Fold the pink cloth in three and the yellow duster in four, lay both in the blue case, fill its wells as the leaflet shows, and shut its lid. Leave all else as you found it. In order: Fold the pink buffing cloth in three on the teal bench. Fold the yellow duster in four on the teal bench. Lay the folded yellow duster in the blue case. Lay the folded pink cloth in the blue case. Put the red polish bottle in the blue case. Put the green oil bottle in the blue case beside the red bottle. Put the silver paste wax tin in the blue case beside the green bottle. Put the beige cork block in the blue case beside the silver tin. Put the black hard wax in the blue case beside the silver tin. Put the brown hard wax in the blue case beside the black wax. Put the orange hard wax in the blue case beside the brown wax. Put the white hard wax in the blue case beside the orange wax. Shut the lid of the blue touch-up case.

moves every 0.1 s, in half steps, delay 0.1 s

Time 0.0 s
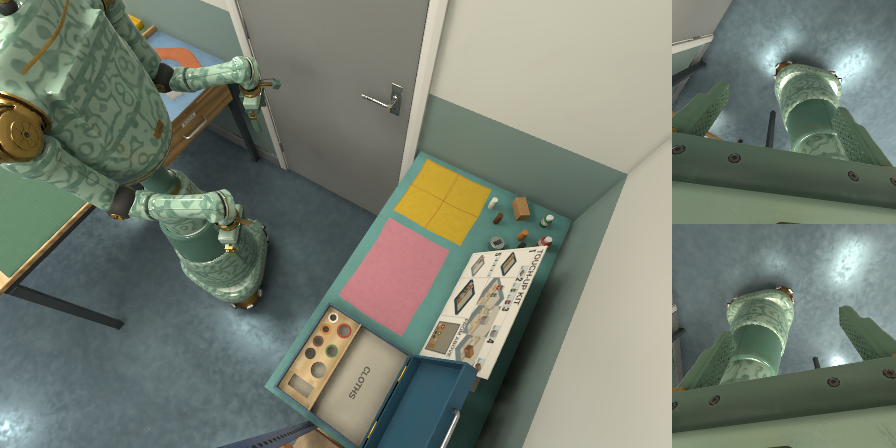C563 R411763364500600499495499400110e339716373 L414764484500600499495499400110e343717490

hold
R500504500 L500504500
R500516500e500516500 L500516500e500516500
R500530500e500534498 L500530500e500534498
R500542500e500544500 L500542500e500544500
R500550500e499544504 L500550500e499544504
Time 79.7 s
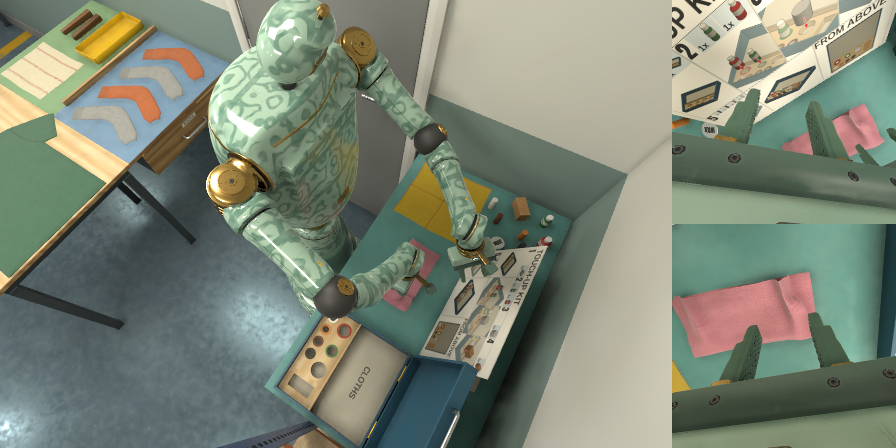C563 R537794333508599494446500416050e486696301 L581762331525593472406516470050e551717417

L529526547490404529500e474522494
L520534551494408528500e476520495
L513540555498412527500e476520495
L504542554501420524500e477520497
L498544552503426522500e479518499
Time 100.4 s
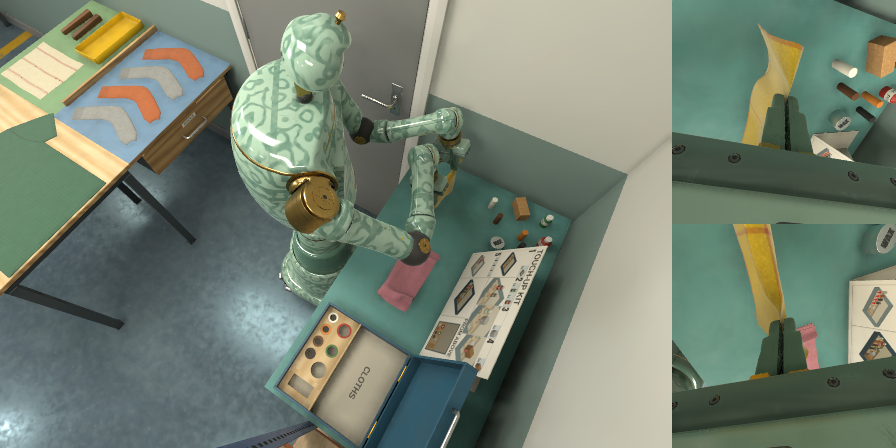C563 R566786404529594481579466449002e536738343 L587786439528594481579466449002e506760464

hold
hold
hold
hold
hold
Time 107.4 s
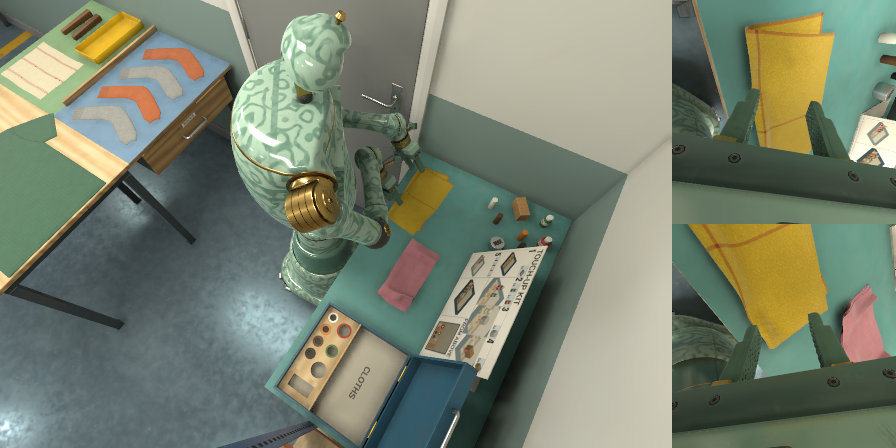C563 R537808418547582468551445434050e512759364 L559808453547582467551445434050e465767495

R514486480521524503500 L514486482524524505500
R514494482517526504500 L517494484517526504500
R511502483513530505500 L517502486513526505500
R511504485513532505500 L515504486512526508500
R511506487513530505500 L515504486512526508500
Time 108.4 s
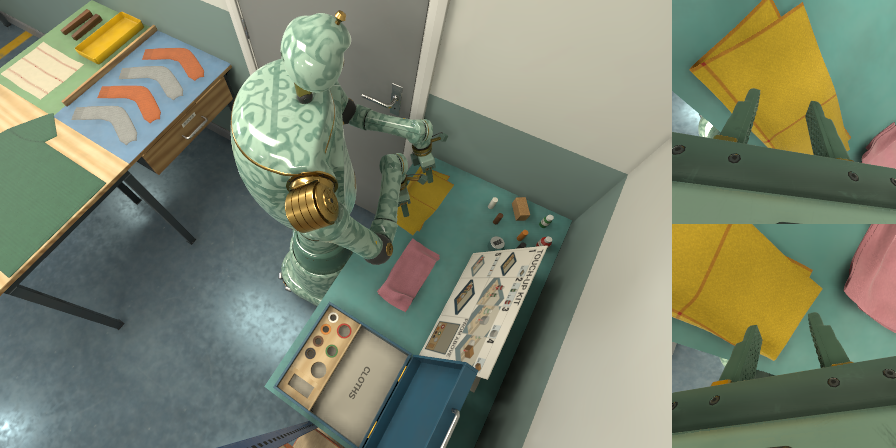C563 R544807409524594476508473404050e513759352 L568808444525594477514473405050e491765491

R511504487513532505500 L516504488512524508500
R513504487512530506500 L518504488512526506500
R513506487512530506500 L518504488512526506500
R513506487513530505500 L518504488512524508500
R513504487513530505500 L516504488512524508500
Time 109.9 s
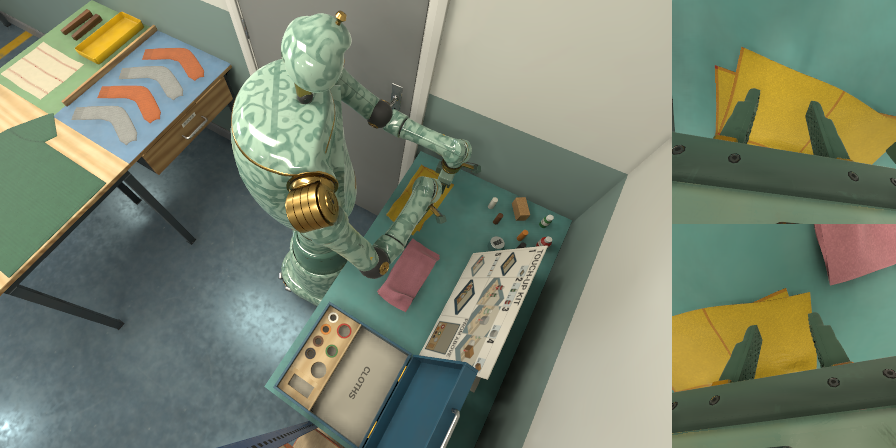C563 R554811400500600500437500422050e510760343 L581811435500600500454500411050e520751474

L500500500
L500500498e493506487
Le486512475
Le482514467
Le482512465
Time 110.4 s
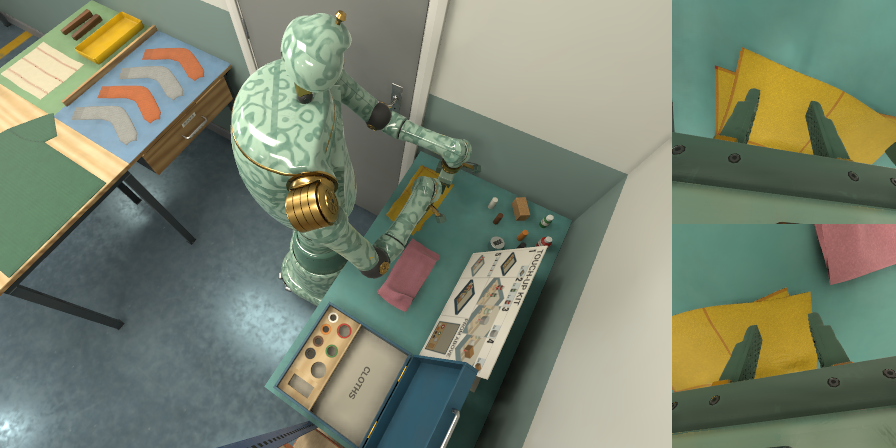C563 R554811400500600500437500422050e510760343 L581811435500600499454499411050e519753471

hold
hold
hold
R500518498502504500500 L513518505502508500500
R502536498502508498500 L525536511502518500500
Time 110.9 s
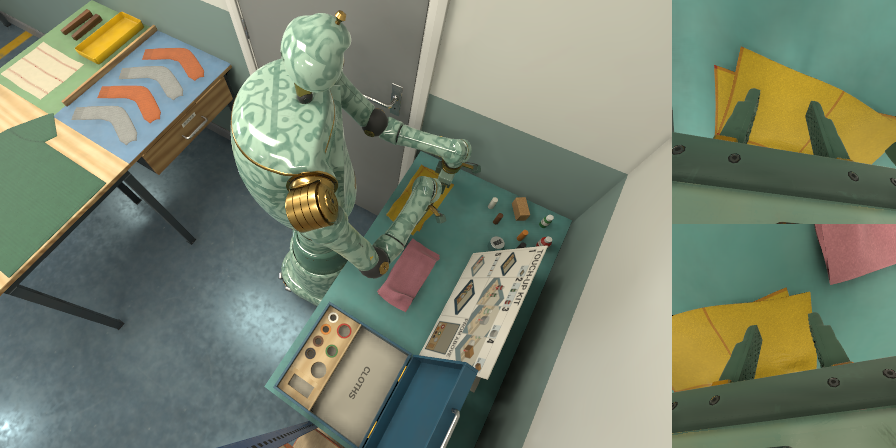C563 R554811400500600500437500422050e510760343 L581811435500600499454499411050e516754467

R501544496502508498500 L532542513500522500500
R502540498503508497500 L530538514500520498500
R502524498 L517522511500512498500
L505506503
hold
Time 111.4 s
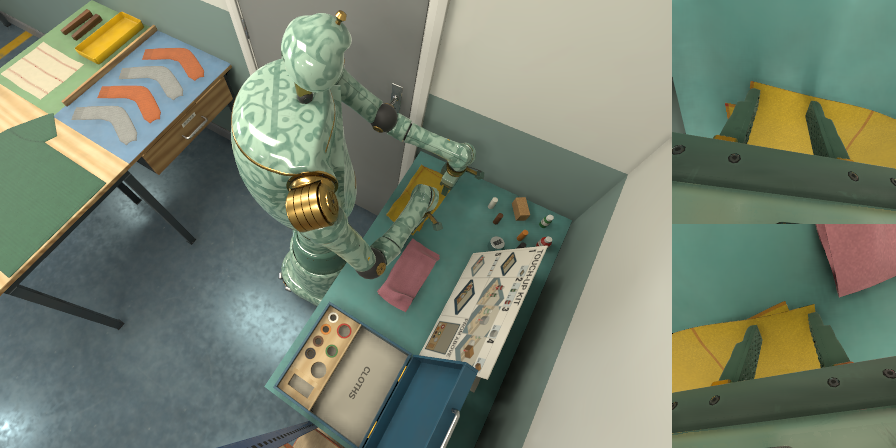C563 R555821399502600502432502426050e507761342 L588821438500600500441500419050e524748466

hold
R498504500 L500502500
R498506500 L500508500
R500508500 L500508500
R500508500 L498508500
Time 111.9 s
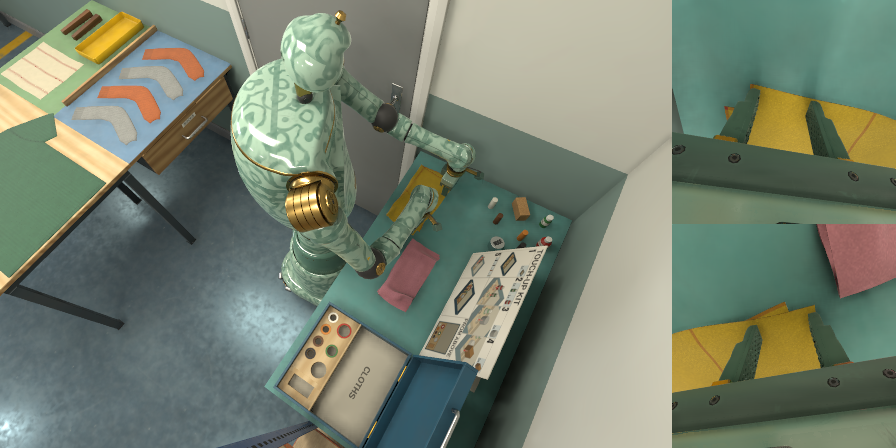C563 R554822399502600502432503426050e507762342 L588822438500600500441500420050e524747466

R500508500 L500508500
R498506500 L500508500
R498504500 L500504500
hold
hold
hold
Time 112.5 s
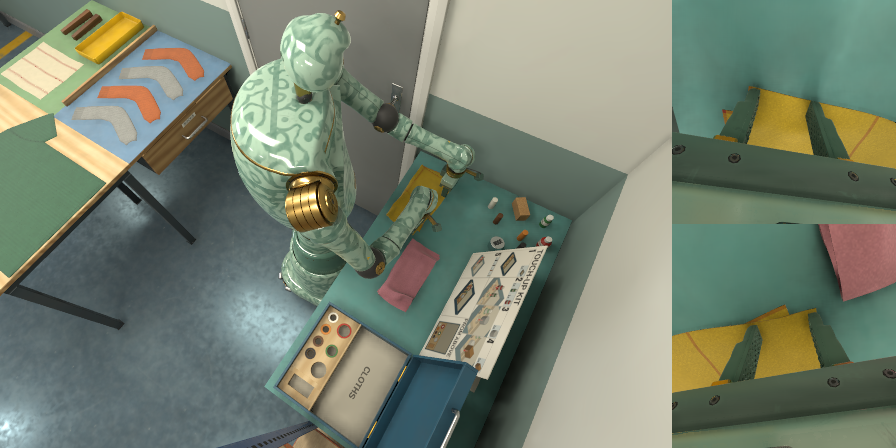C563 R555823399502600501432502426050e507762343 L588823438500600500441500420050e524747465

R503502505500502500490 L495504495500500500490
R508502508500502500490 L491504490500500500490
R506502507502500500490 L492504494500500500490
hold
hold
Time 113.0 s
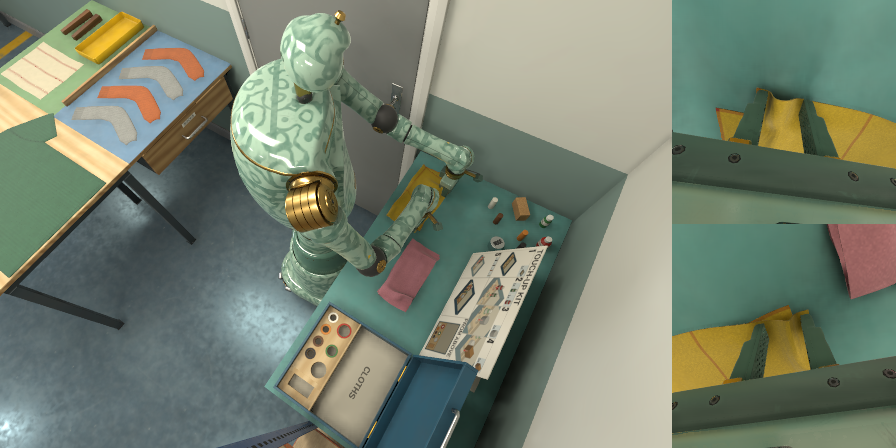C563 R555823400502600502432502427036e508761344 L587823436500600499440499420035e524747465

R500502502500500500500
hold
hold
hold
R505502505502500500490 L493504495502500500490
R510502510502500500490 L490504490502500500490
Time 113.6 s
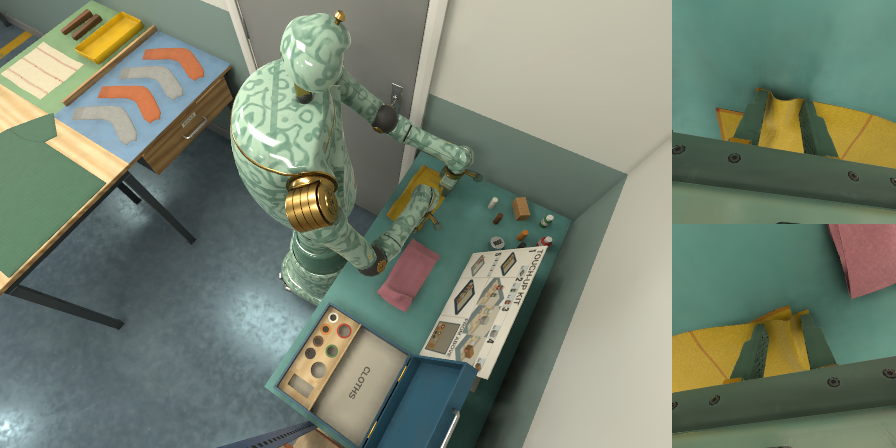C563 R555823400502600501432502427035e508761344 L587823436500600499440500420035e524747465

R508502506500500500496 L492504494500500500495
hold
hold
hold
hold
hold
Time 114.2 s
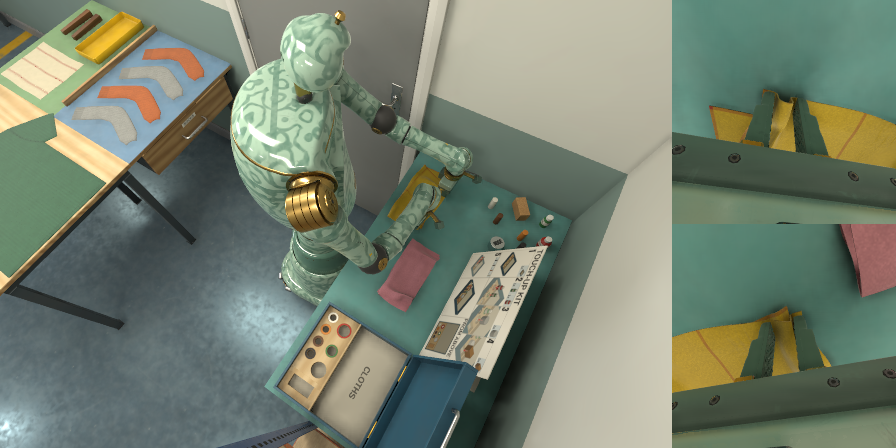C563 R557823402502600502432502427022e509761346 L586823435500600500440500420022e523748464

R502502502500500500490 L495504497500500500490
R505502505500500500490 L493504495500500500490
R502502502500500500494 L495504497502500500494
R500502500500500500494 L498504498500500502494
L498504500500498500495
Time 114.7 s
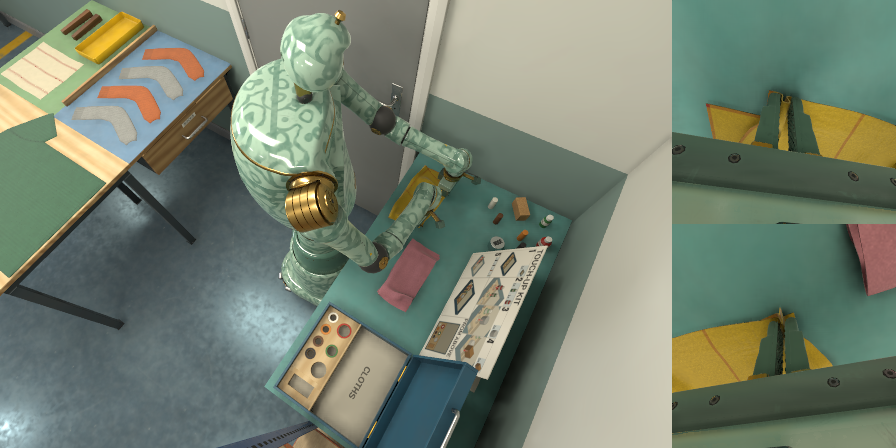C563 R558823402502600502432503427005e510761347 L585823434500600500440500420010e522749464

L498504500500498500495
L498504502500500500495
R500502498500500500490
hold
hold
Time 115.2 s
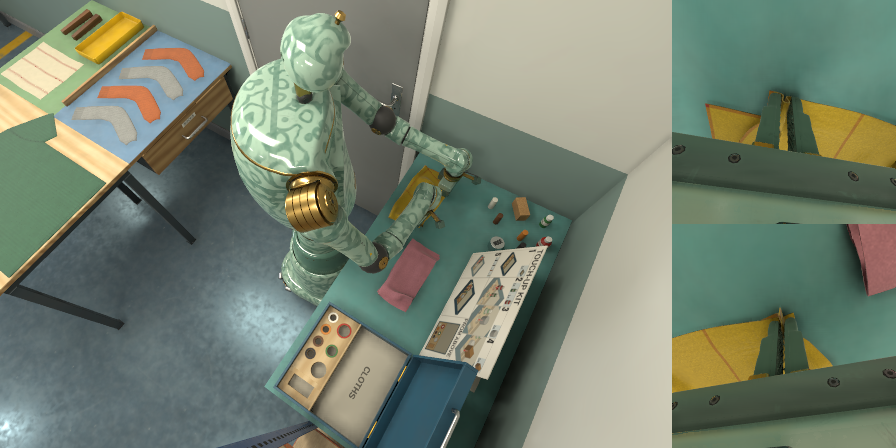C563 R558823403502600502432503427004e510761346 L585823434500600499440500420009e522749464

R498492498496498499500e505496497 L497494503500500498500
R496484499495498497500 L495486505499500496500
R496480501495498495500 L495480505497500495500
R494480501495496495500 L495478503497500495500
R494478501495496497500 L497478505497500495500
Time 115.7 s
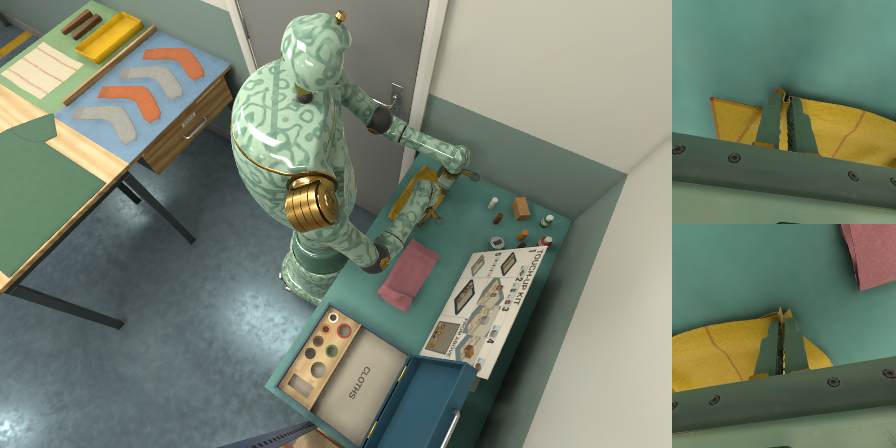C563 R557820402505600499433502425004e510761346 L585820435503600498440500420009e519752467

R496480501495498497500 L497480505497500495500
R497480503495498495500 L495480505497500495500
R494482501495496495500 L495480505497500495500
R496488501 L497488503
hold
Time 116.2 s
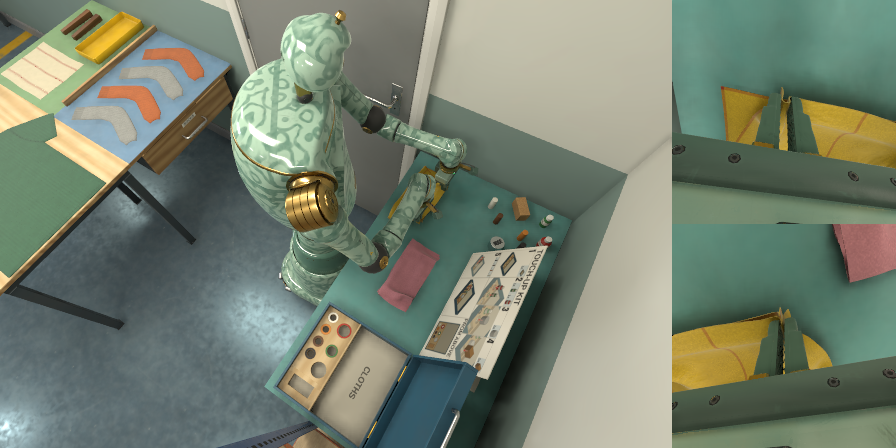C563 R556815403509599495436502423004e510761346 L584815436508600495440501420009e515755471

hold
hold
R498498498500500500540
R497498497500500500540
R497498497500500500540
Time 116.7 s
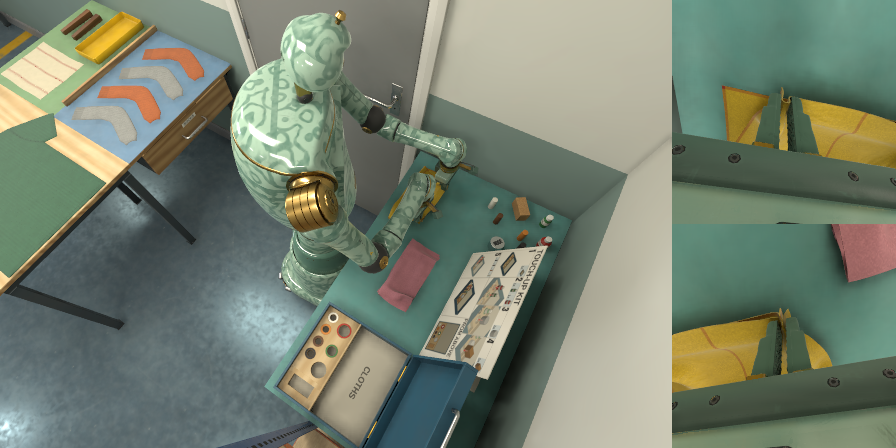C563 R556815403509599495436502423022e510761346 L584815436508600495440501420009e515756471

R498496498500500500513
R500490500501498504500
R504486501504494507500
R506484501504494507500
R506482499504494507500
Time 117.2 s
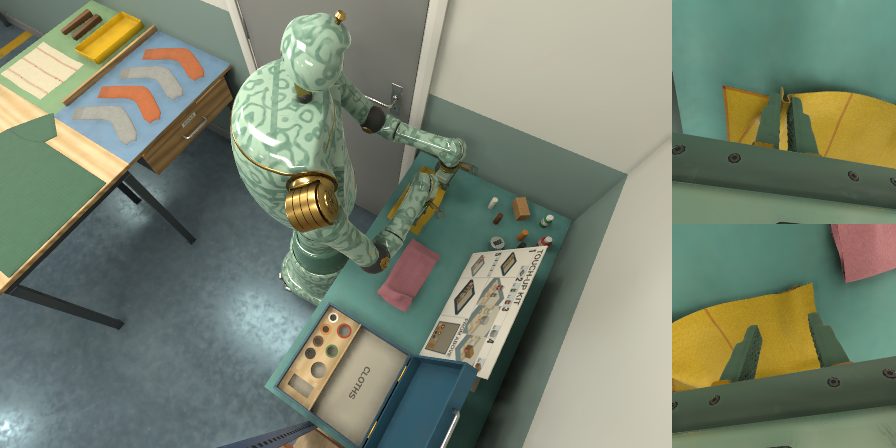C563 R556812403505600497438501422050e510760346 L584815436508600495440501420009e515755472

R506482501504494507500
R504484501504494507500
R502490502503496503500
hold
hold
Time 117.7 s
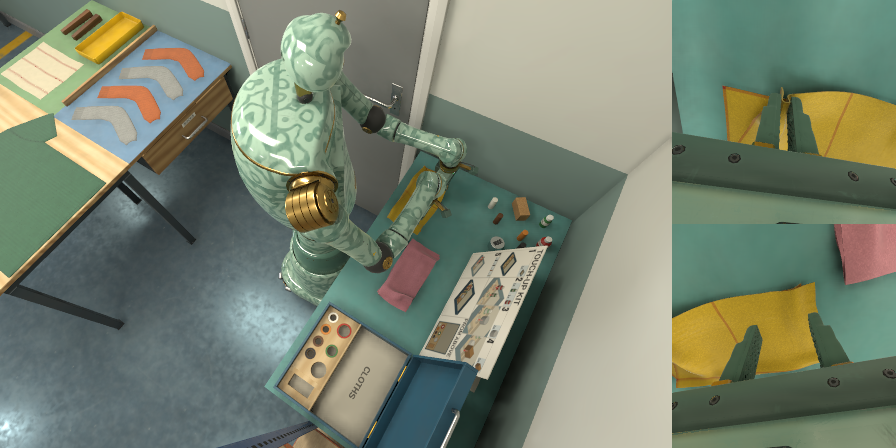C563 R557809403500600500441500419050e513759346 L584815436508600495440501420009e515756471

L505500503500498502500
L507504505500496502500
L509506504501494504500
L508506506503494503500
L510504506503494503500
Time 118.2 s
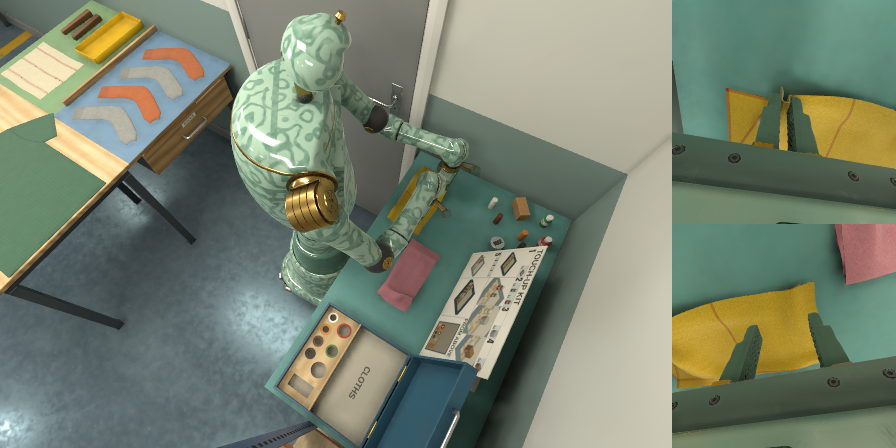C563 R557809403500600500441500419050e513759346 L585816437506600496443500418009e517754471

L510504506503494503500
L508504506503496503500
L506504509501496504500
L504504509501494504500
L506502509502494502500
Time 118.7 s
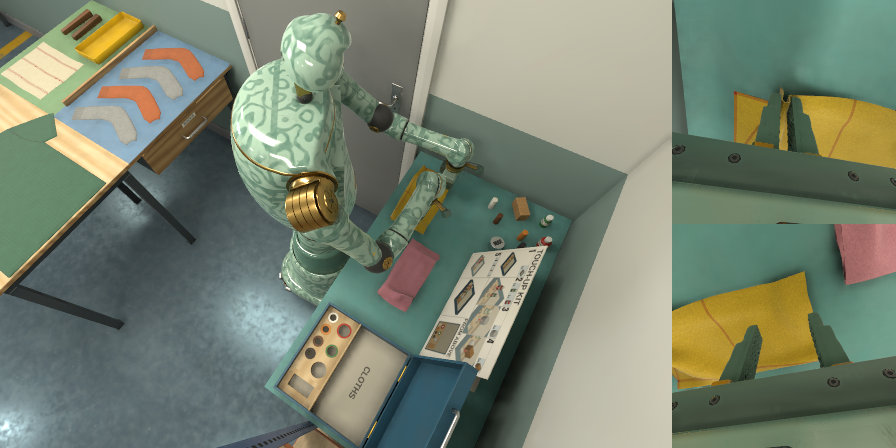C563 R557809403500600500441500419050e513759346 L588817439502600498447499415009e520751469

L506502509503494503500
L504504509
L503502505500498502500
hold
hold
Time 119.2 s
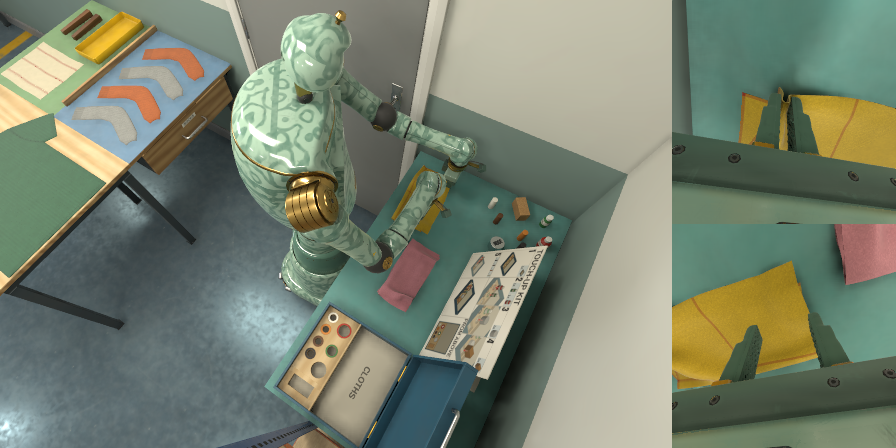C563 R557809403500600500441500419050e513759346 L589818441500600500450500413009e523748468

hold
R515514494500494500500
R531528491500488500500
R537534491500486500500
R533534492500486500500
R527534494
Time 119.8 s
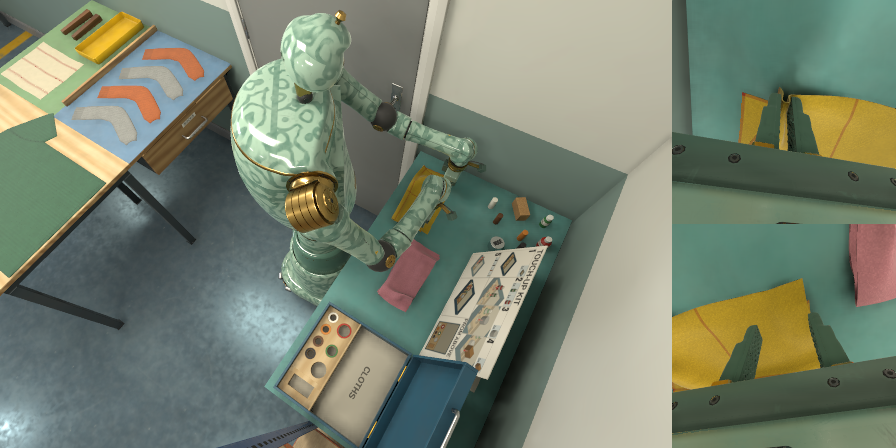C563 R563814401500600500447500415050e515758347 L589818441500600500451500413009e523748468

R517534494
R509522496
hold
hold
hold
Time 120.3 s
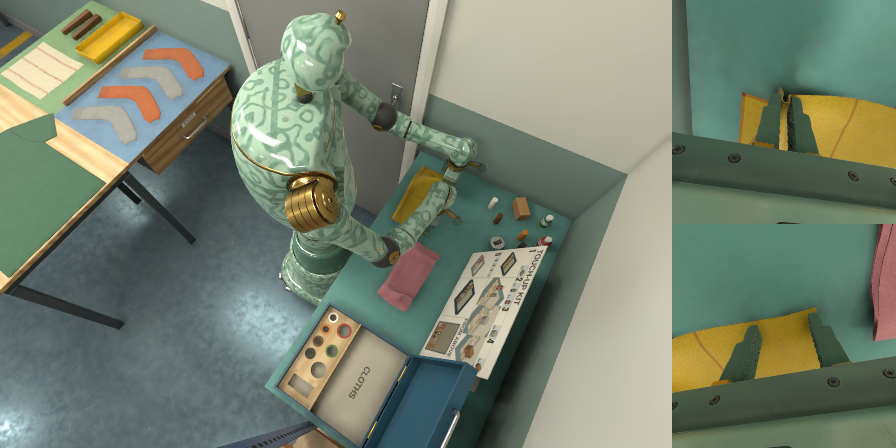C563 R567821400500600500450500413050e517756349 L589818441500600500450500413009e523748468

R498502500
R500506500
R500508500
R500508500
R498508500
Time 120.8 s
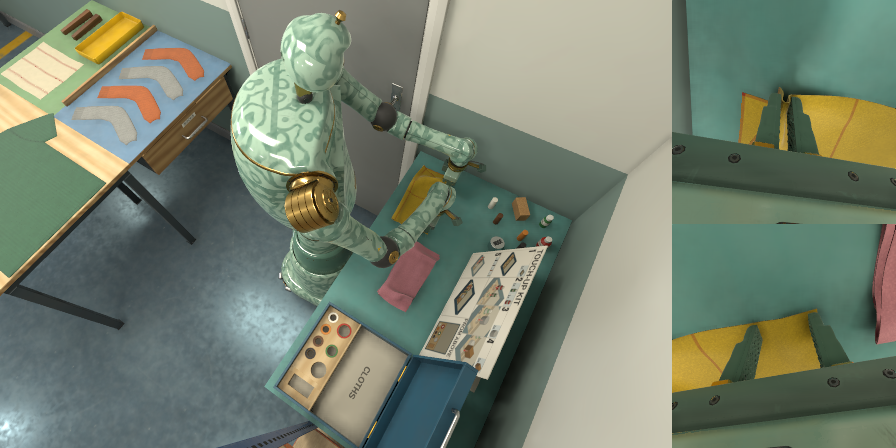C563 R567822400500600500450500413050e517757349 L589818441500600500450500413009e523748468

R498508500
hold
hold
hold
R501502506500498500490
R505502511500498500490
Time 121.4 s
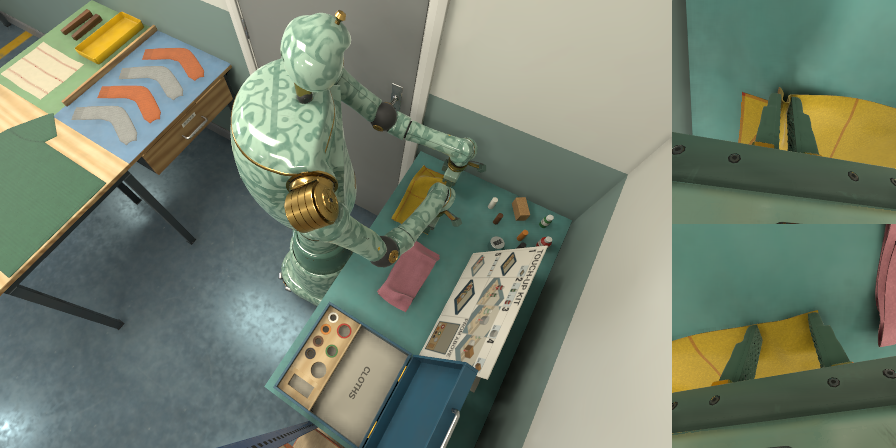C563 R567823400500600500450500413050e517757350 L589818441500600500450500413009e523748468

R504502509502500500495
hold
hold
hold
hold
hold
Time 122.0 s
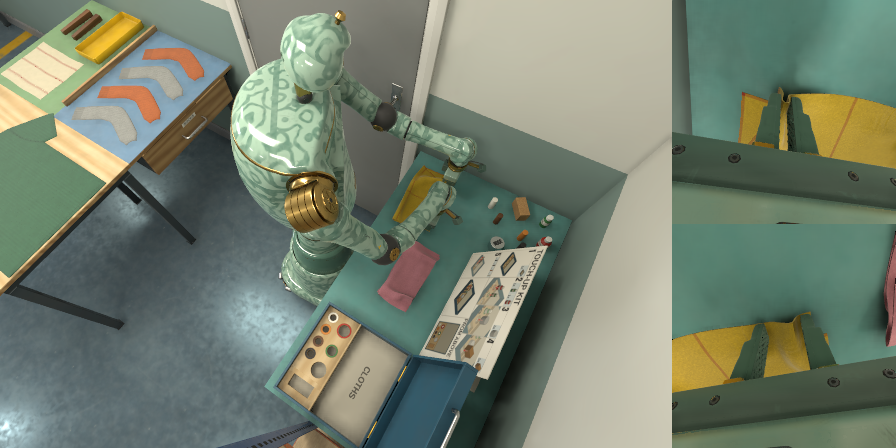C563 R568823402500600500451500413035e518756351 L589818441500600500450500413009e523748468

R501502506500500500490
R505502511500500500490
R504502509500500500496
hold
hold
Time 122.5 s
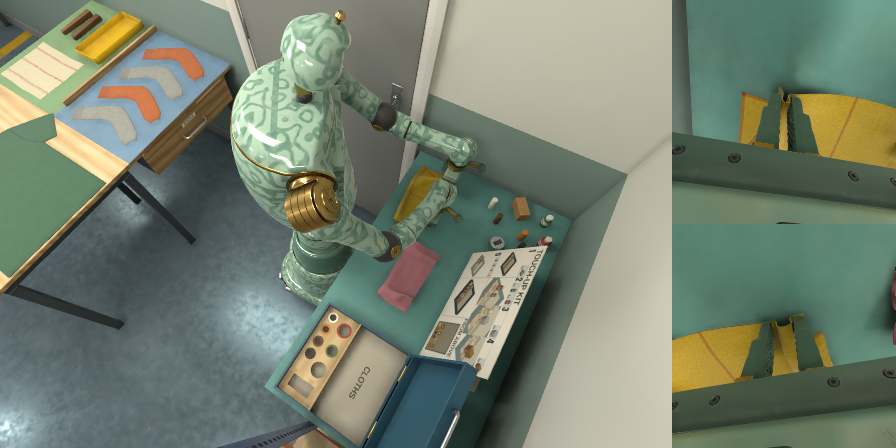C563 R569823403500600500451500413021e518756353 L589818441500600500450500413009e523748468

hold
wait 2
R501502504500500500490
R503502505500500500490
R503502503500500500494
R500502502502500500494
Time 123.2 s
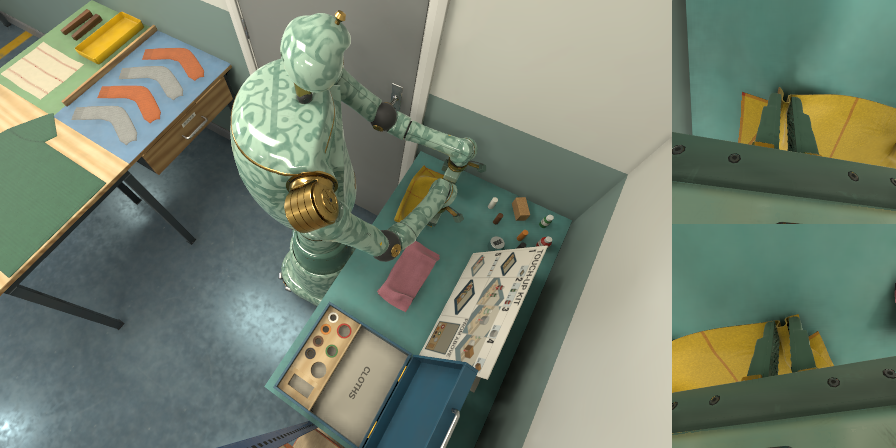C563 R569823404500600499451499413012e519755354 L589818441500600500450500413009e523748468

R500502500502500500495
R500502500500502500495
R500502500500502500495
R500502500500500500500
hold
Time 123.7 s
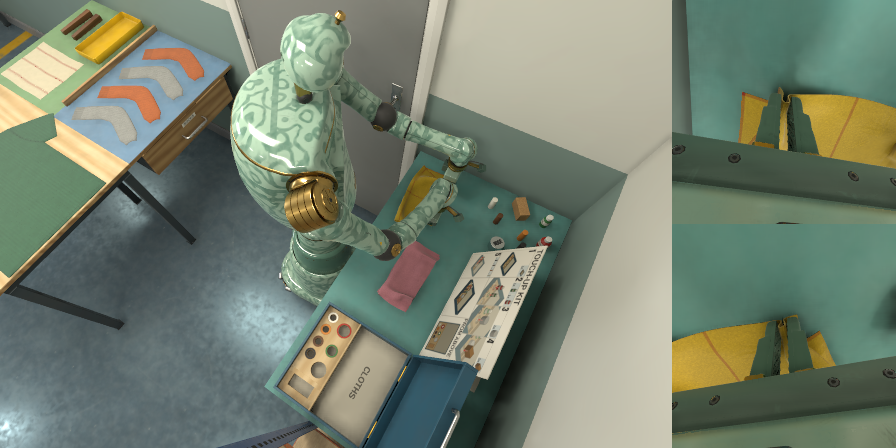C563 R569823404500600500451500413009e519755354 L589818441500600500450500413009e523748468

hold
R496488501499502496500 L498496500500500498500
R494476501497502495500 L495494503497502495500
R494468501497502495500 L493492504497502495500
R495468503497502495500 L490490502497502495500
R491470504494502493500 L489484505496502493500
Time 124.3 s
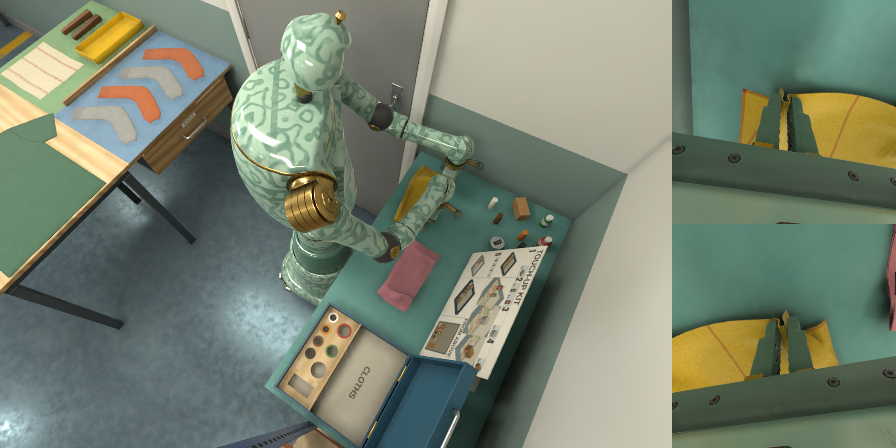C563 R568818405504600498449500414009e518756352 L588817441503600498450500414009e520751470

R485472507492500492500 L485478507493502489500
R483472508493500489500e495504497 L483472508493500489500
R483472508493500489500 L483472508491500490500
R483472508493500489500 L483474508491500490500
R483474508491500490500 L483474506493500489500
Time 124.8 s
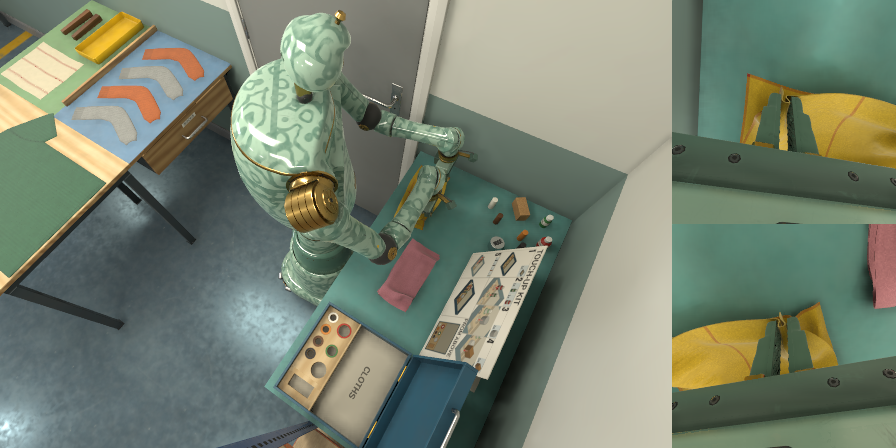C563 R565810406513599492449500414009e516757352 L584810444513599491449499414009e511758477

R483474508491500490500 L483472506493500489500
R483472508493500489500 L485472507493500489500
R483472508493500487500 L483474508491500490500
R482474510491500488500 L479474509491500488500
R480476511491502488500 L480476511491500488500
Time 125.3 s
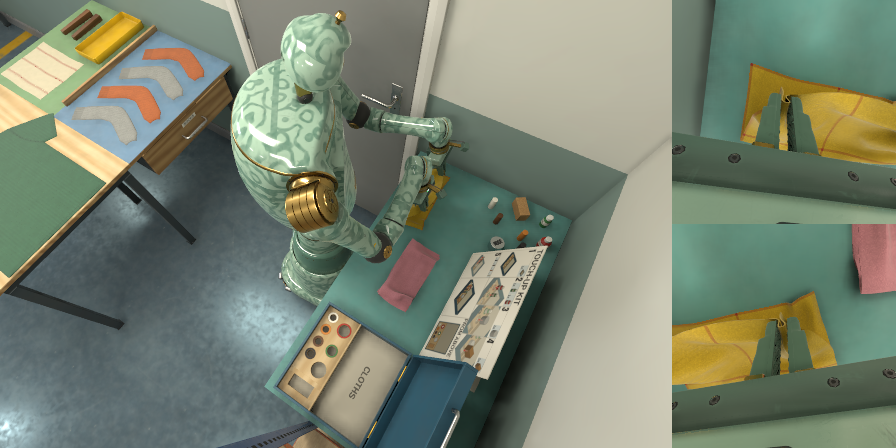C563 R560803409524596485449499414009e512759354 L580803446524596485449499414009e502762483

R478474511491502486500 L480476511491500486500
R478474511491500486500 L480474511491502486500
R480474511491500486500 L480474511491502488500
R480474511491500486500 L479474509491500488500
R480476511491500488500 L479474509491500486500
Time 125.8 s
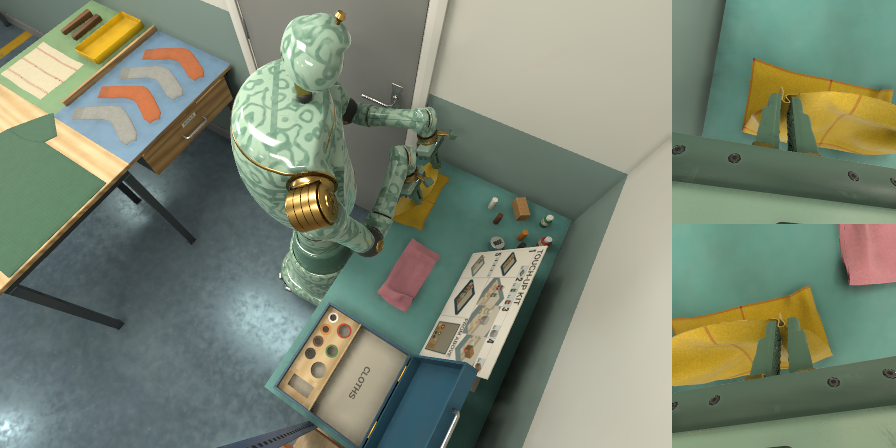C563 R555796412536590477448499414009e507762359 L574796449536590476448498414009e492765491

R476482512491500488500 L478480511493500487500
R475486514491500488500 L475488516493500489500
R475490516491500490500 L475490516493500489500
R477492516494500491500 L478492513493500489500
R493500504 L491502506497500497500
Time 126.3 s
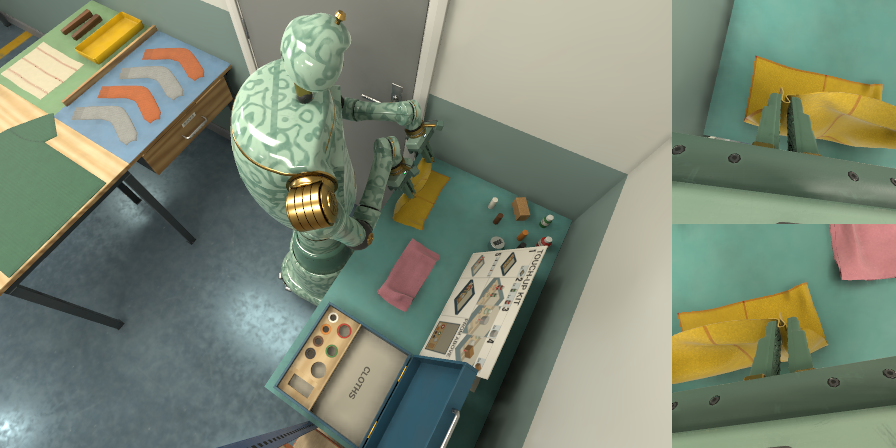C563 R548792416546584470448498414009e499764366 L568791453546584471448498414009e480765498

R507510494502500502500 L505510495501500504500
R514516491503500505500e508500490 L514514489503500505500
R516518490504500507500e504500491 L516516490503500505500
R514520491506500507500e506500488 L514520491504500507500
R516522488506500509500 L516524490506500509500
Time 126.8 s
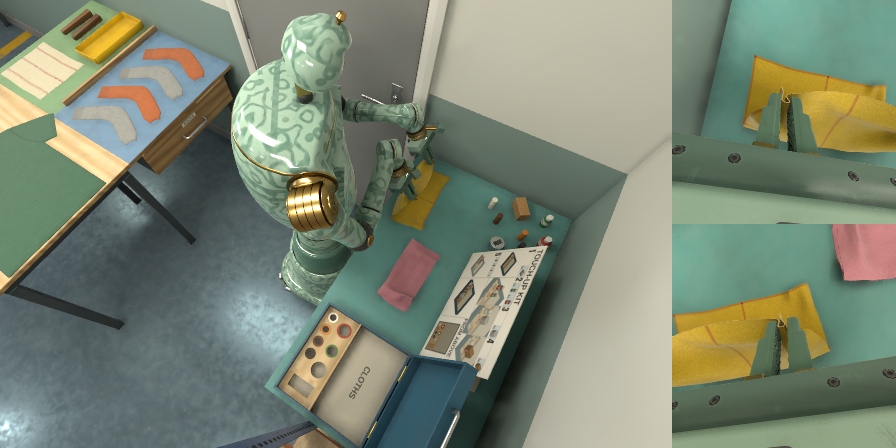C563 R551795414544585471448498414009e499764365 L570795451543585471449498414009e481765497

R518524488506500509500 L518524488508500508500
R518524488506500509500 L518524488506500509500
R516524488507500511500 L516524490506500509500
R516522490506500509500 L514522491506500509500
R509514494505500505500 L509514494
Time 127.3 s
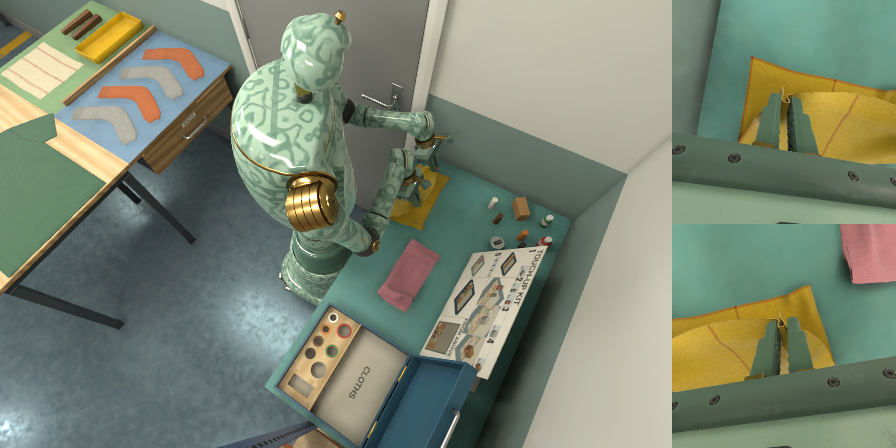C563 R555802411535590476448498414009e504763360 L575802448536591477448498414009e489765491

hold
L498498500500500500500
L498498500
R500500500
hold
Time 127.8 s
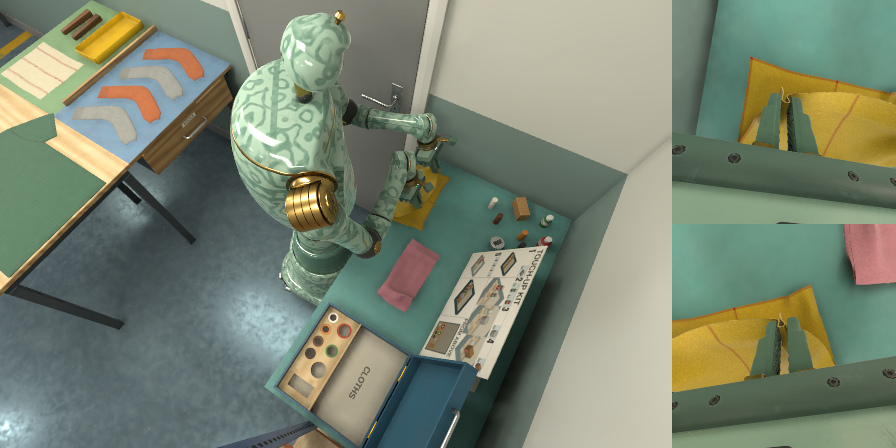C563 R556803411534591478448499414009e505763359 L575803448534591478449498414009e491765490

hold
R505508497503500503500 L505510497503500505500
R511518493506500509500 L511520493506500509500
R514524491507500511500 L514522491507500511500
R514524491507500511500e521492483 L514522491506500509500
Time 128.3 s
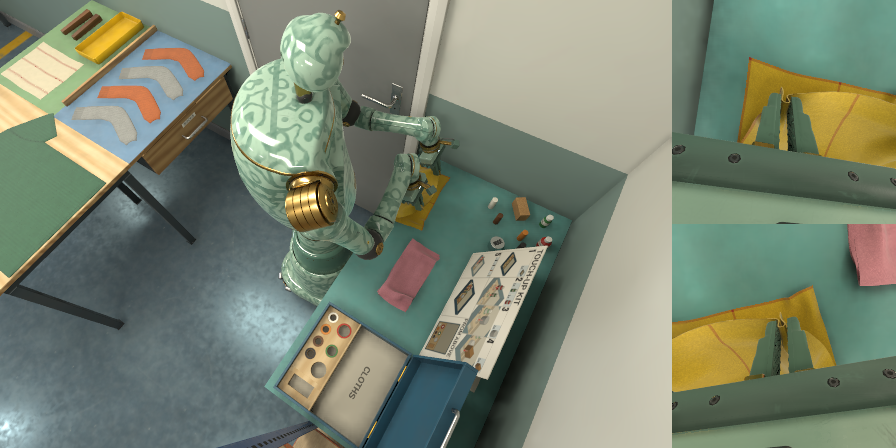C563 R558806410530593480448499414009e507762357 L577806447530593480449498414009e494764488

R512522491507500511500 L513522493506500509500
R512522491507500511500 L513522493507500511500
R512522491508500508500 L512520491509500510500
R514520491508500508500 L512520491509500510500
R514520491507500511500 L514520491507500511500
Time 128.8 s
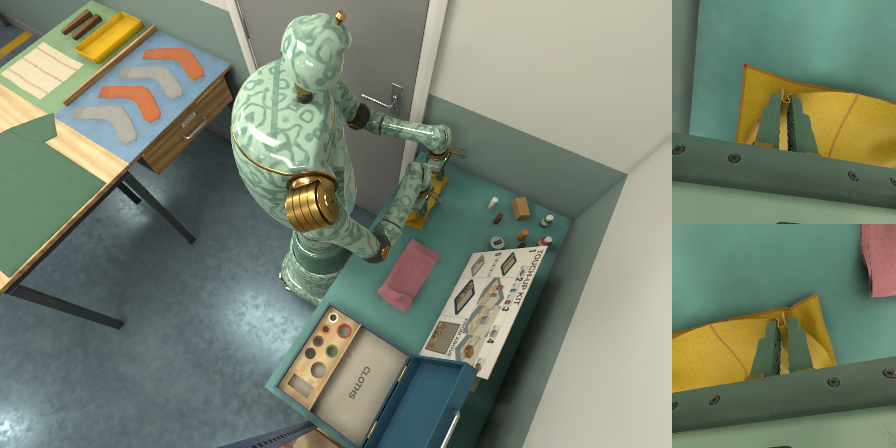C563 R561812407521597486448499414009e511760354 L581812444521597487449499414009e502762482

R512518491507500511500 L512518491506500509500
R507510494 L507510496
R502502498502500502500 L502502498500498502500
hold
L500498500500500500500
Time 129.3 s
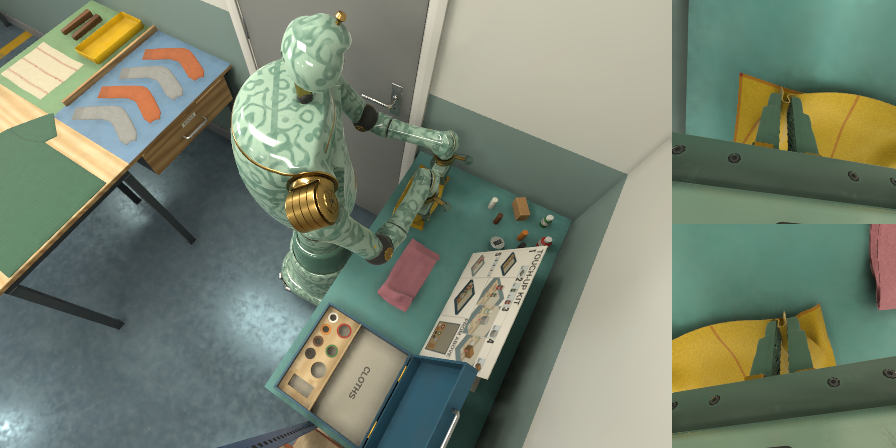C563 R564816406515598490449499414009e513759352 L583816443515598490449499414009e508760477

hold
R500500500500500500540 L500498500500500500540
R498496500500500500540 L498496502500500500540
R498492500500500500532 L500494502500500500540
R498492498 L500492502500500500514
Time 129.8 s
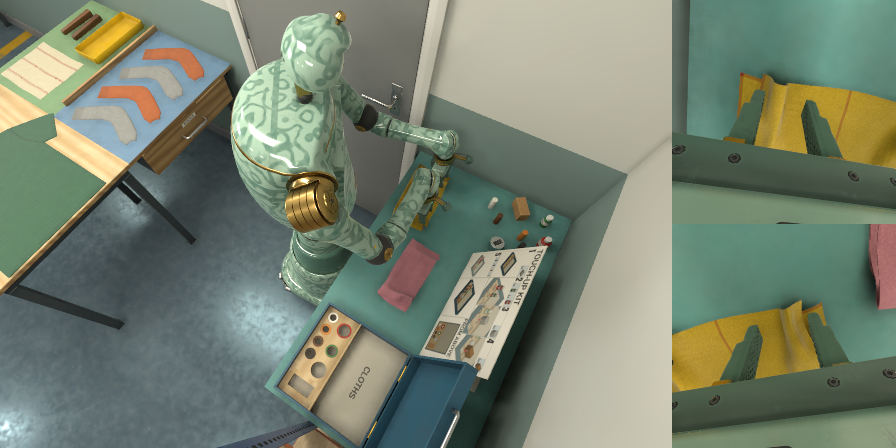C563 R564815406515598490449499414049e513759352 L583815443515598490449499414049e508760477

R498492498 L498490500
R490484500503502503500 L492482502503502503500
R482474502506504507500 L487474505506504507500
R478468503506504509500 L483470506506506509500
R474468504506504509500 L479470505506504509500
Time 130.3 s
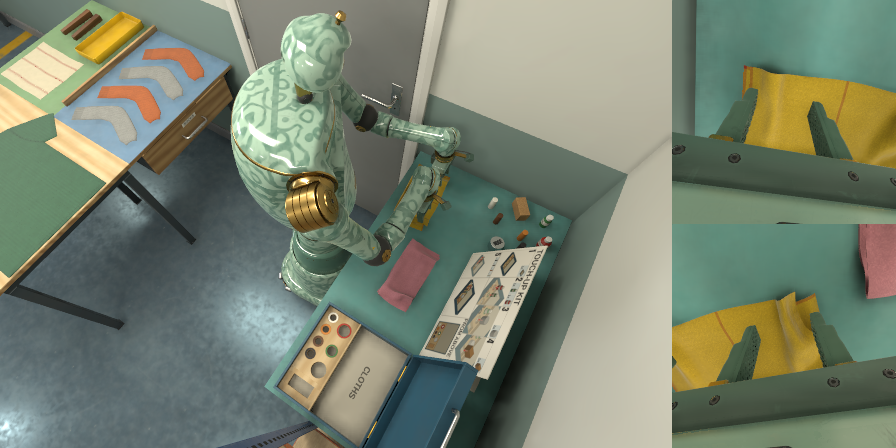C563 R561810406512599493447500415054e512760352 L581810444511599492447500415054e508760477

R465470508504498509500e491504498 L473470506506498509500
R457472510505490511500 L464470506507490511500
R453472511507488511500 L461472507507486513500
R453474511507488511500 L463474509507488513500
R472484504504492507500 L477484505504492507500
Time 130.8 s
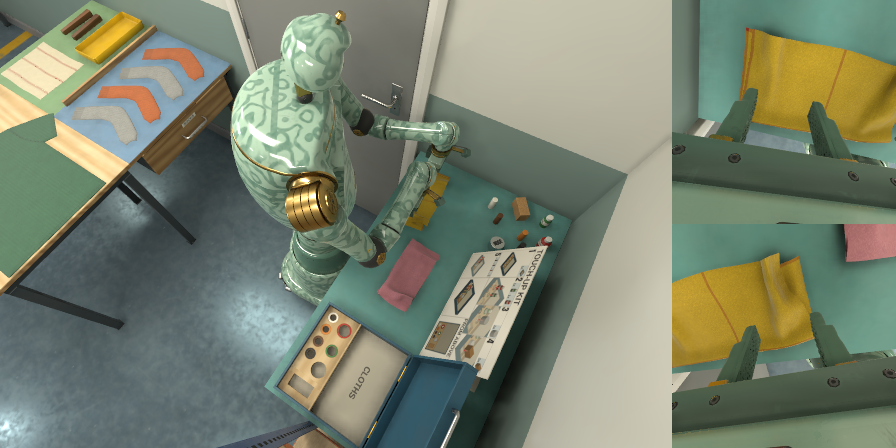C563 R550802408503600499452501412054e508762351 L573802446502600498452500412054e506761474

R490496502
hold
R500500500
L494500501
R503504505 L474498512499492496500
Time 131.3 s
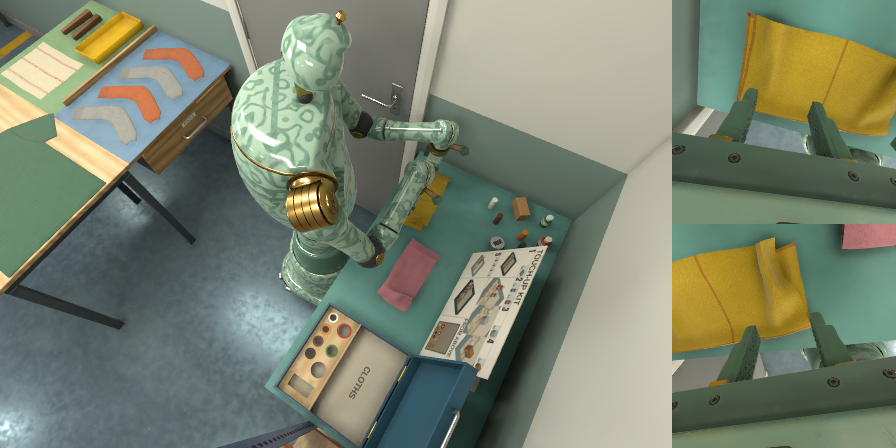C563 R548801409500600500454500411054e507762351 L571801446500600500454500411054e504762471

R507508511 L452498523498482492500
R506510515 L441500530498478492500
R507510513 L439500530498478492500
R509510512 L439500528496478493500
R509510514 L441502528496478493500
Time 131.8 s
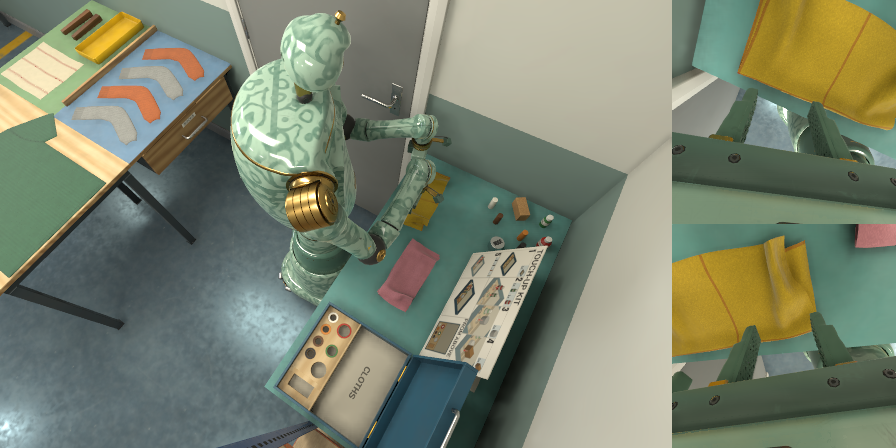C563 R550804412500600500454500411054e508762353 L557801453507600498470500405054e489767474

R513514522 L440502526498478492500
R517516531500502500500 L441502522498480492500
R522518534 L443504519500480492500
R525518535 L442504517500478492500
R523518536500502500500 L442504517498478492500
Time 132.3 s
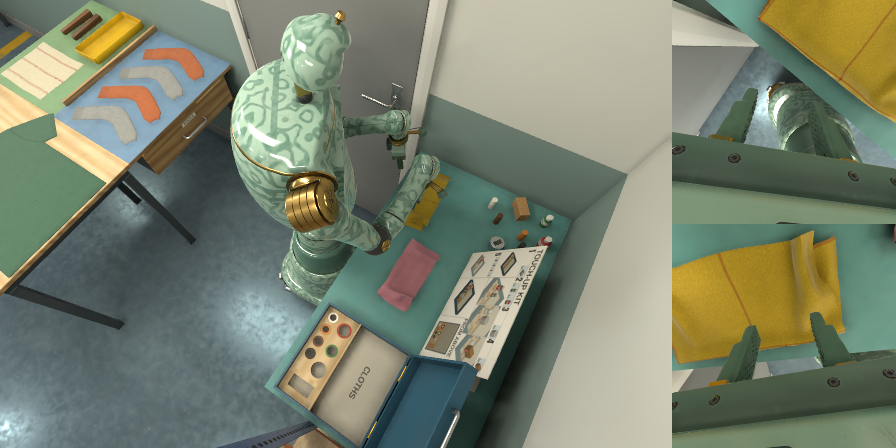C563 R555809419500600500453499412054e512759360 L541802460516599499491500400054e469770480

R520518534 L444504517499480494500e433488528
R517524529502502498500 L461502511499488496500
R516534525 L484500504
R516538523 L494500499
R513534520 L496500499
